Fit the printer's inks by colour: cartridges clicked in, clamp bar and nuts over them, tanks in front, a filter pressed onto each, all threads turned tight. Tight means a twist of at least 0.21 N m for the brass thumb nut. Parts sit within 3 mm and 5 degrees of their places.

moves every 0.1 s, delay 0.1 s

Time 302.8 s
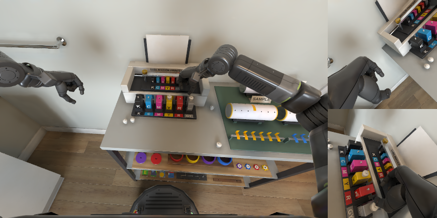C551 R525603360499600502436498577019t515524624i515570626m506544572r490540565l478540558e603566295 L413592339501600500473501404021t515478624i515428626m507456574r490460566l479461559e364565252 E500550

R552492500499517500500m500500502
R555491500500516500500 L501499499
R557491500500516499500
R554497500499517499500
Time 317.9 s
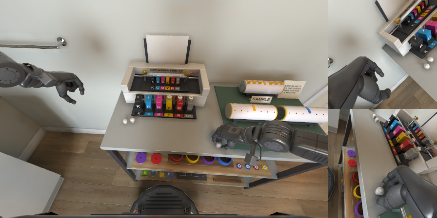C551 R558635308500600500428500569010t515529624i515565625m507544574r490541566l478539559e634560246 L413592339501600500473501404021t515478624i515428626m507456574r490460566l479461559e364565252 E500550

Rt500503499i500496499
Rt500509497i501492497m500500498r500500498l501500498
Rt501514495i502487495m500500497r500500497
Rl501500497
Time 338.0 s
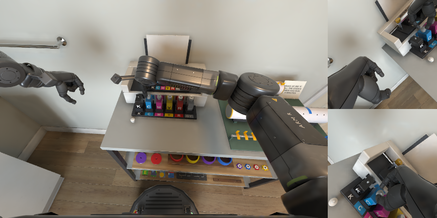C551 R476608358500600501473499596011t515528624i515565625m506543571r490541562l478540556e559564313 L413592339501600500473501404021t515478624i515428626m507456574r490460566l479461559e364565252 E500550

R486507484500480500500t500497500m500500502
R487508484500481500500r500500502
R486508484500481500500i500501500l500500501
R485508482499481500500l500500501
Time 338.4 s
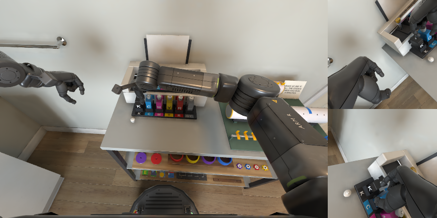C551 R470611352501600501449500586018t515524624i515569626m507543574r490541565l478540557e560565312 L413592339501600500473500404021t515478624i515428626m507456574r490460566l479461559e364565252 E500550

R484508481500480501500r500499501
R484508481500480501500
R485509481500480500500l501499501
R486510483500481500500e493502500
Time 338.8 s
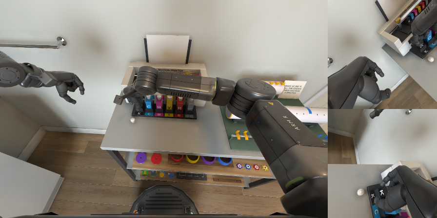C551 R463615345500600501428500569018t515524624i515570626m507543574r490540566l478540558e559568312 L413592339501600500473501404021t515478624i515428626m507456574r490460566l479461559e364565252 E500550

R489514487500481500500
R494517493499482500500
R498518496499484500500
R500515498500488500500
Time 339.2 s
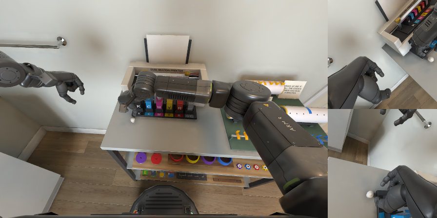C551 R459621341501600500413501549018t515524624i515570626m507543574r490540566l479539559e557569312 L413592339501600500473501404021t515478624i515428626m507456574r490460566l479461559e365565252 E500550

R501510499500493501500
hold
R501500499500499500500
hold
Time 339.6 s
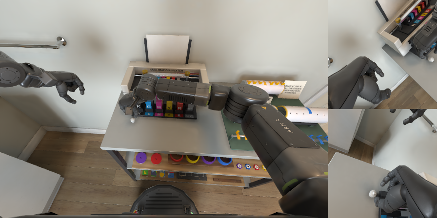C551 R459625340500600500409500541018t515524624i515570626m507543574r490540566l479539559e557572311 L413592339501600500473501404021t515478624i515428626m507456574r490460566l479461559e364565252 E500550

L501499499
R501501499
R501507499
R501514498501500501500
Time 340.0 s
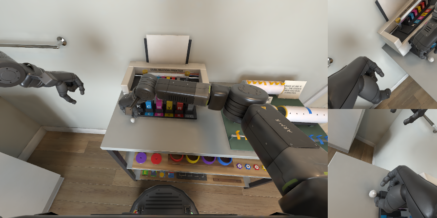C551 R459625340501600500409501541018t515524624i515570626m507543574r490540566l479539559e557572311 L413592339501600500473501404021t515478624i515428626m507456574r490460566l479461559e364565252 E500550

R501519498
R502520499
R501517499
R501512499
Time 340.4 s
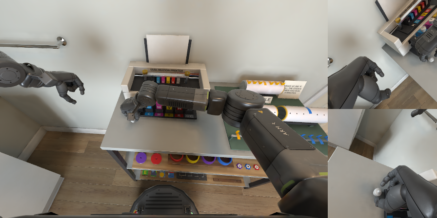C551 R459633340500600500409500541018t515524624i515570626m507543574r490540566l479539559e557576310 L413592339501600500473500404021t515478624i515428626m507456574r490460566l479461559e364565252 E500550

R500506499
hold
R501499499
hold
Ri500498499
Rt500504500i500494499
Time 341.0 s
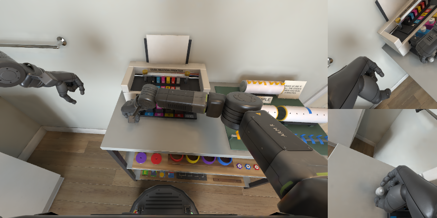C551 R459635340500600501409500541018t515524624i515570626m507543574r490540566l479539559e557578309 L413592339501600500473501404021t515478624i515428626m507456574r490460566l479461559e364565252 E500550

Ri500495500
Rt500504500
Rt500504500i500496500
Ri501495500
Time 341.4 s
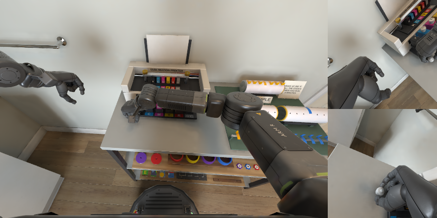C551 R459635340500600501409500541012t515528624i515565626m507543574r490540566l479539559e557578309 L413592339501600500473501404021t515478624i515428626m507456574r490460566l479461559e364565252 E500550

Rt500503500i501495500
Rt500502499i500498499
Rt500507498i500493497m500500499r500501498l500500499
Rt501513497i501489496m500500497r500500497l500500497
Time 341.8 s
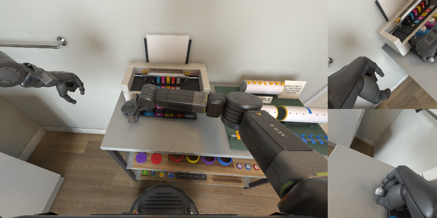C551 R459635340500600501409500541010t515529624i516562625m507543574r490540566l479539559e557578309 L413592339501600500473501404021t515478624i515428626m507456574r490460566l479461559e364565252 E500550

Rt501514496i502487496l501500497
R501491499m500500497r500500497
R501480499i502487496m500500497r500500497l501501498
R501463500500501500500m500500497l500500498e502480506
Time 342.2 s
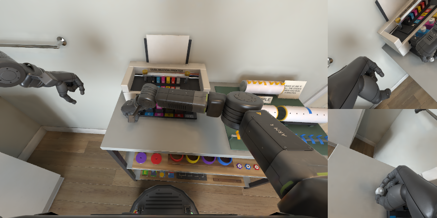C551 R459633340500600501409500541008t515530624i515562625m507544571r490540563l479539556e557578309 L413593339501600500473500404021t515478624i515428626m507456574r490460566l479461559e364565252 E500550

R501451500500503500500m500500497r500500497l500500498e502472508
R504448511500504500500m500500497r500500497l500500498e500469508
R510457527500504500500
R516467542500504500500m500500497r500501497l500501498
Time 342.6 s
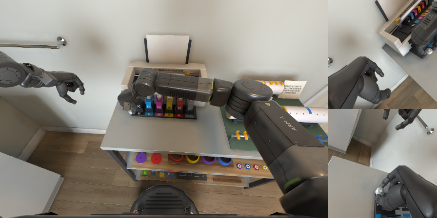C551 R460616343500600501410500544008t515530624i515562625m507544567r490540559l479540553e558569312 L413593339501600500473501404021t515478624i515428626m507456574r490460566l479461559e364565252 E500550

R518477548499504500500
R515488541500504500500
R510499527500504500500m500501498r499501499l500501499
R505505511
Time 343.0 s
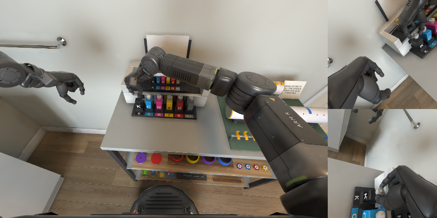C551 R466609360500600500413500549008t515530624i515562625m507544565r490541557l479541552e557563313 L413593339501600500473500404021t515478624i515428626m507456574r490460566l479461559e364565252 E500550

R502503503
R501500500501501500500r500502499
hold
hold
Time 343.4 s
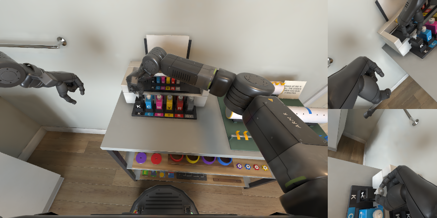C551 R466610362500600500414500551008t515530624i515562625m507545563r490542556l478542551e556564313 L413593339501600500473501404021t515478624i515428626m507456574r490460566l479461559e364565252 E500550

R501501498502500501500
R501502497503500502500
R502503497
R501502498
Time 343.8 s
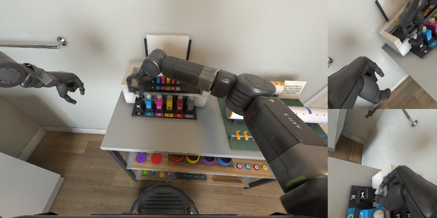C551 R466611361499600503414498551008t515530624i515562625m507545563r490543556l478542551e557565312 L413593339501600500473500404021t515478624i515428626m507456574r490460566l479461559e364565252 E500550

R501502499
R501502499
R501503499
R501504499
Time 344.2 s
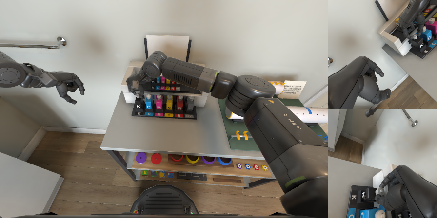C551 R466612361499600503414497551008t515530624i515562625m507545563r490543556l478542551e558565312 L413593339501600500473501404021t515478624i515428626m507456574r490460566l479461559e364565252 E500550

hold
hold
hold
R501499499t501506498i501493498
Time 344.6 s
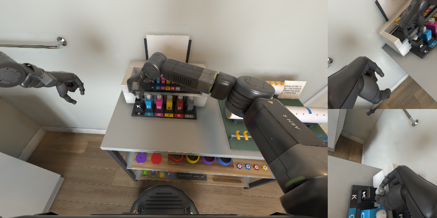C551 R466613361499600503414497551008t515531624i515562625m507545563r490543556l478542551e558566312 L413593339501600500473501404021t515478624i515428626m507456574r490460566l479461559e364565252 E500550

R501498499t501500500i500499500
Rt500499500i500501500
R501497499t500499500i500502500
R501494499t500498500i500502500
R502491499i500502500
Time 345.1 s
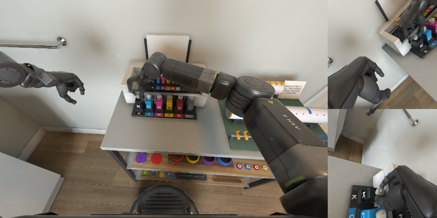C551 R466613361499600503414498551011t516528624i515564625m507545563r490543556l478542551e558566312 L413593339501600500473500404021t515478624i515428626m507456574r490460566l479461559e364565252 E500550

R502489499
R502489499i500502500m500498503r500499504l500499501
R501491499t500499500i500502500m500498507l501498505
Ri500502500m499499509r500498507l500499504
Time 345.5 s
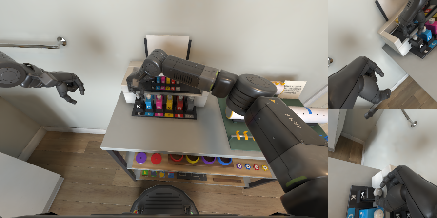C551 R466610361499600503414497551013t516527624i515566625m507544564r490543556l478541551e558565312 L413593339501600500473501404021t515478624i515428626m507456574r490460566l479461559e364565252 E500550

Rm500500503l500499503
Rm500500502r500500503l500500502
Rm500500502r500500502
Rt500504500i500495500m500501504r500499503l501499504
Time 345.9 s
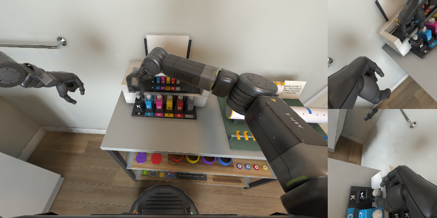C551 R466609361499600503414497551014t516526624i515568625m507543570r490541563l478540556e558564313 L413593339501600500473500404021t515478624i515428626m507456574r490460566l479461559e364565252 E500550

R501500499500499499500t499510500i500490500
Rt500511498i501488497m500501501r500500501l501500502
Rt500499501i500499500m500500501l500500501
R501499499t500500501i500498501
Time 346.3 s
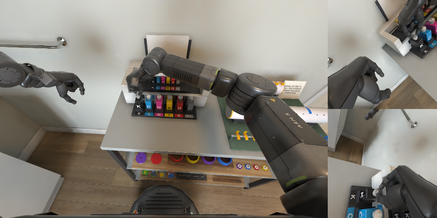C551 R467609361500600503413498550000t515536623i516557624m507544574r490540566l479539559e558564313 L413593339501600500473501404021t515478624i515428626m507456574r490460566l479461559e364565252 E500550

Rt500500501i500501502
R501501499t500504500i500497500r500500501
R501503499t501519494i503481493m500500499r500500499l500501499
R501505499t500502500i500499500m499500500r500500501l501500500
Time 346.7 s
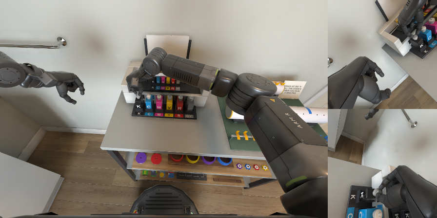C551 R467610361500600503413498550000t515535624i516558625m507543574r490541566l479539560e558564313 L413593339501600500473501404021t515478624i515428626m507456574r490460566l479461559e364565252 E500550

R501504499
R502507499t500497501i499505501e499500500
R502509499t500498501
R502509499i500502500
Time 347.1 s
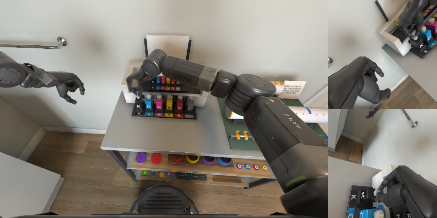C551 R466611362499600503413498550000t515537624i516557625m506544574r490541566l479539560e558565313 L413593339501600500473501404021t515478624i515428626m507456574r490460566l479461559e364565253 E500550

R502511499i500502501
R502513499
R502515499
R502517500
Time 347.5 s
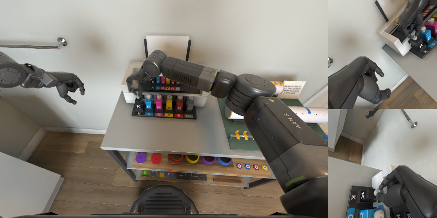C551 R466611362499600504413497550000t514536625i516558626m506544574r490541566l479539560e557565313 L413593339501600501473501404021t515478624i515428626m507456574r490460566l479461559e364565253 E500550

R503519500t502500500
R503521500
R503523500i500499500
R500500502500500500500t503501500
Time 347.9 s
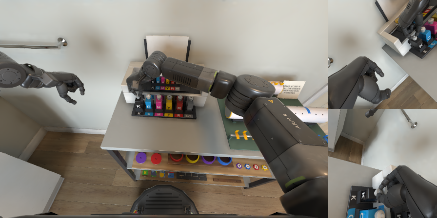C551 R466612362498600504413496550002t513535624i516559626m506544574r490541566l479539560e557565314 L413593339501600501473501404021t515478624i515428626m507456574r490460566l479461559e364565253 E500550

hold
Ri500498499
Rt502502500
Rt501504499
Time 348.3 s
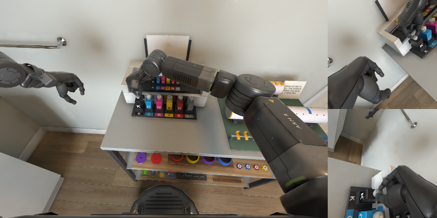C551 R466611362499600504413497550002t516534625i516557626m506544574r490541566l479539560e557565312 L413593339501600500473500404021t515478624i515428626m507456574r490460566l479461559e364565252 E500550

R502503499
R502500499t501499500i499505500
R504490498t501492500i498512500
R511483496t501487500i498516499
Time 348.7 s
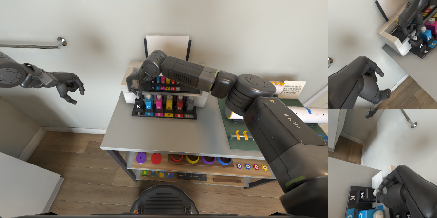C551 R466611362499600504413497550002t516535624i516559625m506544574r490541566l479539560e557565313 L413593339501600500473501404021t515478624i515428626m507456574r490460566l479461559e364565252 E500550

R529481490t499489500i499510500
R545486484t499495500i500503500e547494494
R555489481t499499500e555495490
R557490480e555495486
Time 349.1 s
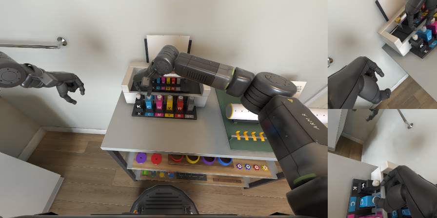C551 R478605358498600505413496550019t516523625i515571625m506544574r490541566l479539560e569563312 L413593339501600500473501404021t515478624i515428626m507456574r490460566l479461559e365565252 E500550

R556491480
R556491480
R556492480
R557491479
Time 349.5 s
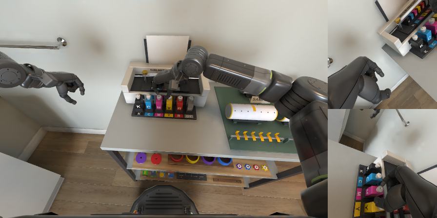C551 R499602350498600505413496550018t516523625i515570625m506543574r490541566l479539560e589562305 L413593339501600500473501404021t515478624i515428626m507456574r490460566l479461559e364565252 E500550

R557491479
R556491480e544492466
R557491480
R556491480
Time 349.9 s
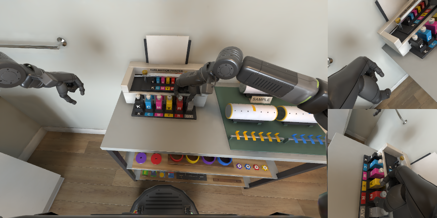C551 R521599343498600505413496550018t516524625i515570625m506543574r490541566l479539560e608560292 L413593339501600500473501404021t515478624i515428626m507456574r490460566l479461559e364565252 E500550

R556491480
R555491481
R554491481
R550492482
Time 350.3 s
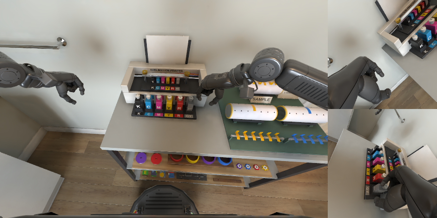C551 R542595335498600505413496550018t516524625i515570625m506543574r490541566l479539560e623558276 L413593339501600500473501404021t515478624i515428626m507456574r490460566l479461559e364565252 E500550

R541494486
R528496490
R514497495
hold
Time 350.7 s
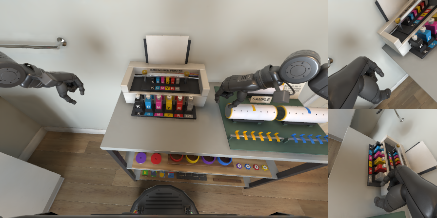C551 R556593330498600505413496550018t516524625i515570625m506543574r490541566l479539560e630555261 L413593339501600500473501404021t515478624i515428626m507456574r490460566l479461559e364565252 E500550

hold
hold
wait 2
R500500501
hold
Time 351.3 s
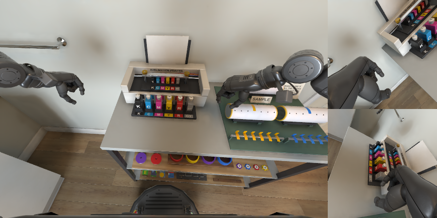C551 R557593330498600504413496550018t516524625i515570625m506543574r490541566l479539560e630555260 L413593339501600500473501404021t515478624i515428626m507456574r490460566l479461559e364565252 E500550

hold
hold
hold
hold
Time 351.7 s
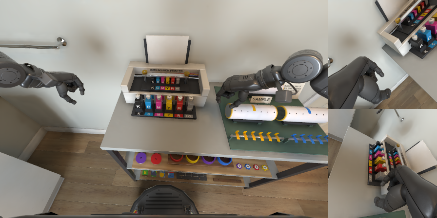C551 R557593330498600504413496550018t516524625i515570625m506543574r490541566l479539560e630555261 L413593339501600500473501404021t515478624i515428626m507456574r490460566l479461559e364565252 E500550

hold
hold
hold
hold
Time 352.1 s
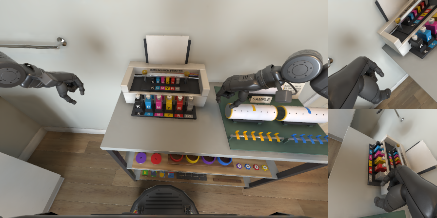C551 R557593330498600504413496550018t516524625i515570625m506543574r490541566l479539560e630555261 L413593339501600500473501404021t515478624i515428626m507456574r490460566l479461559e364565252 E500550

hold
hold
hold
hold
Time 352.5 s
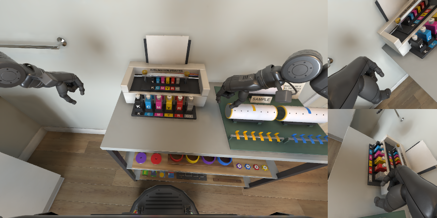C551 R557593330498600504413496550018t516524625i515570625m506543574r490541566l479539560e630555261 L413593339501600500473501404021t515478624i515428626m507456574r490460566l479461559e364565252 E500550

done
